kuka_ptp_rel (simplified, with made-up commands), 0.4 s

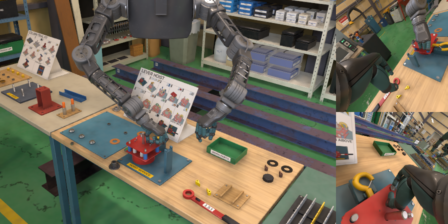R joints 50 27 -84 73 83 -37 -42, 509 -30 81, 0 -1 -100, 23 97 -1, 11, tips 18 28 106, 17 65 108, 6 44 74, -10 40 66. L joints 63 25 -68 48 98 -60 -63, 667 165 215, -1 0 -100, -32 95 1, 17, tips 15 -25 125, 15 -70 125, 6 -43 74, -10 -40 66. Torso joints 605. Base. Camera 1833 -68 947, -88 6 -46, 6 100 2

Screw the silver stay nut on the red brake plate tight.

R: PTP_REL {A1 -0.06, A2 0.20, A3 -0.01, A4 0.45, A5 -0.74, A6 0.41, A7 1.51}
R: GRIP(4.6)
R: SET_thumb({thumb_x 0.0, thumb_y 1.5, thumb_z 0.0})
R: SET_index({index_x 0.2, index_y 0.3, index_z -0.6})
L: PTP_REL {A1 0.00, A2 -0.05, A3 0.00, A4 -0.05, A5 0.01, A6 0.02, A7 -0.01}
